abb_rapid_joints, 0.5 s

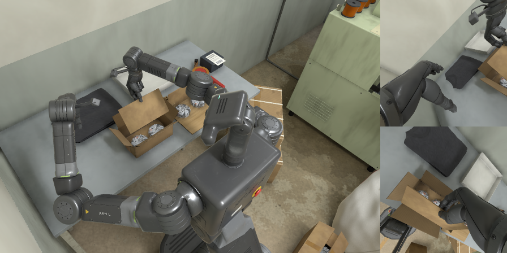R joints 90 -1 -72 28 73 -97 28, 587 -64 1075, -59 0 -81, 81 -1 -59, 0, tips 15 40 124, 24 54 125, 6 53 125, -10 43 56, -22 41 51. L joints 67 38 -29 95 57 -88 13, 573 232 1207, 18 -9 -98, -92 34 -20, 96, tips 15 12 123, 21 -106 124, 4 -106 125, -13 -107 122, -28 -104 102. Torso joints 375. Base. Camera -232 426 2049, 44 -45 -78, -68 -74 5
T_ROB_R: MoveAbsJ [89.5,-0.5,-71.5,28.2,72.7,-97.2,27.9], vmax, fine, tool0;
T_ROB_R: g_MoveTo 0.0;
T_ROB_R: Set_thumb [15.4,40.2,124.1];
T_ROB_R: Set_index [23.6,54.0,125.0];
T_ROB_R: Set_middle [6.3,53.2,125.4];
T_ROB_R: Set_ring [-10.3,43.1,55.6];
T_ROB_R: Set_little [-21.8,41.3,50.8];
T_ROB_L: MoveAbsJ [67.1,38.3,-29.4,95.0,57.0,-87.6,13.5], vmax, fine, tool0;
T_ROB_L: g_MoveTo 96.0;
T_ROB_L: Set_thumb [15.0,12.0,123.1];
T_ROB_L: Set_index [21.1,-105.7,124.2];
T_ROB_L: Set_middle [4.0,-106.2,125.3];
T_ROB_L: Set_ring [-12.5,-106.9,121.5];
T_ROB_L: Set_little [-28.1,-104.4,102.2];
Set_torso [374.9];
Set_base [0.0,0.0,0.0];

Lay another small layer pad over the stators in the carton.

T_ROB_R: MoveAbsJ [83.5,2.8,-70.8,34.5,71.7,-93.3,28.9], vmax, fine, tool0;
T_ROB_R: Set_thumb [16.2,51.8,120.1];
T_ROB_R: Set_index [22.8,48.8,123.4];
T_ROB_R: Set_middle [5.7,46.7,122.3];
T_ROB_R: Set_ring [-10.5,43.5,55.3];
T_ROB_R: Set_little [-21.4,41.3,50.8];
Set_base [0.0,-0.2,0.0];
